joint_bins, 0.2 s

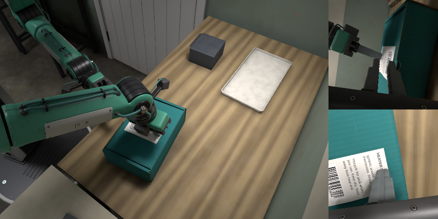R joints 68 10 -94 60 73 -57 -29, 704 9 875, 17 20 -96, 98 -15 15, 0. L joints -6 8 -27 98 5 -8 -86, 558 35 889, 88 -46 -16, -17 1 -99, 14. Torso joints 785. Base. Camera 856 -338 1502, -21 56 -81, 94 34 -1

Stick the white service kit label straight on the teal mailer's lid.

131 134 127 144 123 124 140 0 122 129 128 121 126 141 128 31 128 128 128 128
